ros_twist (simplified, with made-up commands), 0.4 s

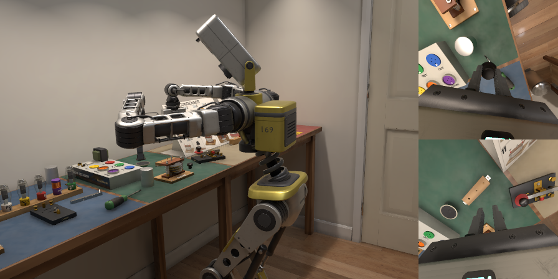R 502 -153 149, 0 0 -100, -63 -77 0, 20. L 387 240 147, -1 1 -100, -68 73 1, 27. Base. Camera -539 1303 501, 49 -84 -21, -87 -50 -4

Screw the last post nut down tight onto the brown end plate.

right_twist: {linear: {x: 0.008, y: -0.011, z: 0.000}, angular: {x: 0.00, y: 0.00, z: 0.00}}
right_gripper: {position: 0.020}
left_twist: {linear: {x: 0.006, y: -0.280, z: -0.001}, angular: {x: 0.01, y: 0.00, z: -0.02}}
left_gripper: {position: 0.012}
cmd_vel: {linear: {x: 0.000, y: 0.000}, angular: {z: 0.000}}
